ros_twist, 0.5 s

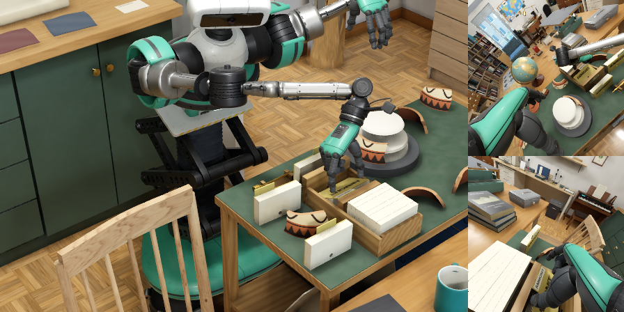R 679 9 110, 29 2 -96, 9 -100 1, 53, tips 15 0 124, 15 92 126, 6 44 74, -10 40 66, -21 39 60. L 427 252 323, 0 0 -100, -100 8 0, 96, tips 15 12 123, 21 -106 124, 4 -106 125, -13 -107 122, -28 -104 102. Base. Camera 1819 -1005 1235, -70 43 -57, 53 85 -2

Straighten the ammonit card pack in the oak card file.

right_twist: {linear: {x: 0.005, y: -0.005, z: -0.034}, angular: {x: 0.01, y: -0.01, z: 0.00}}
right_gripper: {position: 0.035}
right_thumb: {thumb_x: 0.000, thumb_y: 0.024, thumb_z: 0.002}
right_index: {index_x: 0.000, index_y: -0.018, index_z: 0.002}
right_middle: {middle_x: 0.000, middle_y: 0.000, middle_z: -0.009}
right_ring: {ring_x: 0.000, ring_y: 0.001, ring_z: -0.009}
right_little: {little_x: 0.000, little_y: 0.002, little_z: -0.005}
left_twist: {linear: {x: 0.000, y: 0.000, z: 0.000}, angular: {x: 0.00, y: 0.00, z: 0.00}}
left_gripper: {position: 0.096}
left_thumb: {thumb_x: 0.000, thumb_y: 0.000, thumb_z: 0.000}
left_index: {index_x: 0.000, index_y: 0.000, index_z: 0.000}
left_middle: {middle_x: 0.000, middle_y: 0.000, middle_z: 0.000}
left_ring: {ring_x: 0.000, ring_y: 0.000, ring_z: 0.000}
left_little: {little_x: 0.000, little_y: 0.000, little_z: 0.000}
cmd_vel: {linear: {x: 0.000, y: 0.000}, angular: {z: 0.000}}
